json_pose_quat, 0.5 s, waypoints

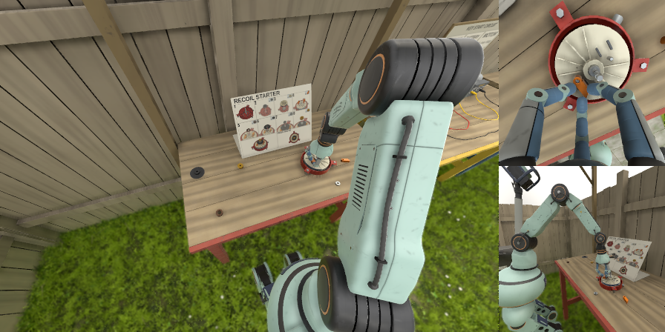R 415 -269 860, 9 -10 -99, -88 -47 -3, 18, tips 0 -19 146, 15 9 146, -12 7 145. Base. Camera 43 187 1492, 56 -19 -81, -32 -95 0
{"arm": {"position": [0.415, -0.269, 0.860], "rotation": [0.019, 0.856, -0.513, 0.063], "gripper": 0.018, "thumb": [0.000, -0.019, 0.146], "index": [0.015, 0.009, 0.146], "middle": [-0.012, 0.007, 0.145]}, "base": [0.000, 0.000, 0.000]}

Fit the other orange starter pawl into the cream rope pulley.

{"arm": {"position": [0.415, -0.269, 0.862], "gripper": 0.029, "thumb": [0.000, -0.021, 0.147], "index": [0.019, 0.011, 0.147], "middle": [-0.019, 0.011, 0.147]}}
